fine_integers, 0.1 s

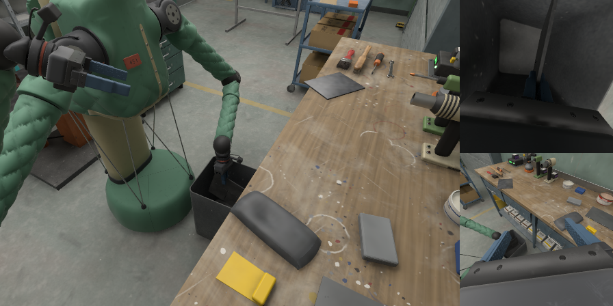R 487 -378 1151, 66 61 -45, 74 -63 23, 110. L 481 65 368, 19 -22 -96, 1 -97 23, 6. Camera 916 -713 1432, -34 64 -69, 88 48 1
48687,-37760,115075,-21698,-12024,-14848,11000,48059,6538,36810,28991,414,2837,559

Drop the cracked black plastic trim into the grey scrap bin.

48674,-37746,115100,-21697,-12036,-14861,11000,48109,6534,35894,28993,420,2825,2759
